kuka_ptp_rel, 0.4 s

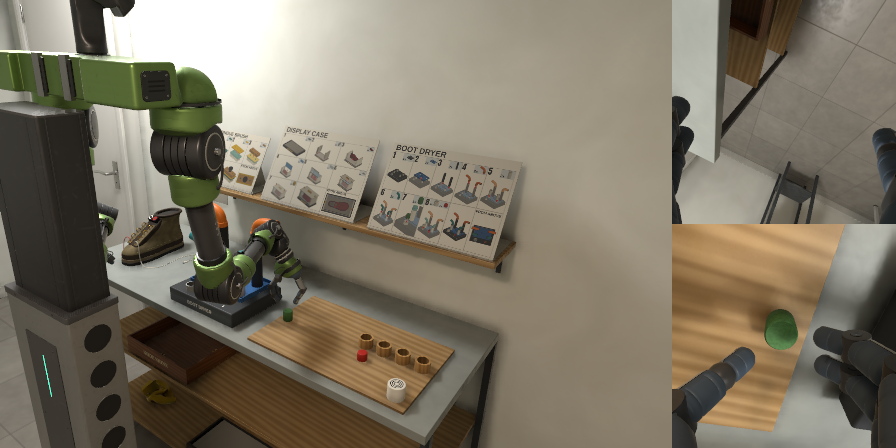R joints -19 10 88 -38 -95 -92, 529 -132 896, 2 5 -100, -31 95 4, 42, tips 0 -30 145, 12 29 146, -12 29 147. L joints 48 -20 122 -28 -111 -35, 231 478 927, 21 38 -90, -94 -18 -29, 126, tips 0 75 145, 12 -74 147, -12 -74 147. Torso joints 737. Base. Camera -609 -1021 1700, 80 50 -35, 54 -84 4

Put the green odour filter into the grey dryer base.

R: PTP_REL {A1 0.02, A2 0.64, A3 -1.45, A4 -0.12, A5 0.13, A6 0.27}
R: GRIP(42.4)
L: PTP_REL {A1 0.06, A2 -0.03, A3 0.04, A4 0.01, A5 0.03, A6 -0.05}
